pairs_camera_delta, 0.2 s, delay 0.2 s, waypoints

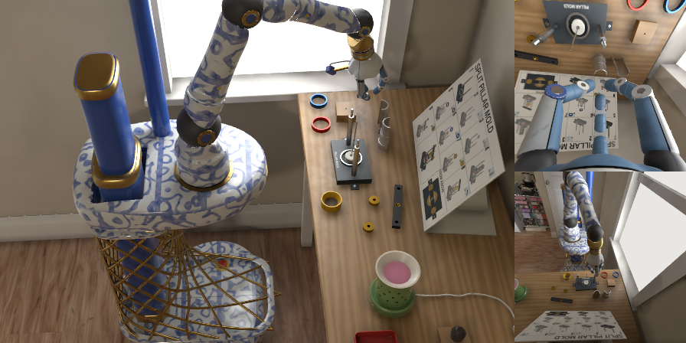R 306 -219 1908, 23 57 79, 40 -79 46, 18, tips 0 -17 146, 14 8 146, -15 9 146. Base. Camera 1537, -2 -66 -75

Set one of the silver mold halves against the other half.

position x=+57 y=-32 z=+80 rotation rx=+0.7 ry=+0.6 rz=-1.3 grip=+4 thumb thumb_x=+0 thumb_y=-2 thumb_z=+1 index index_x=+3 index_y=+1 index_z=+1 middle middle_x=-2 middle_y=+2 middle_z=+1 | base forward=+0 left=+0 turn_left=+0.0
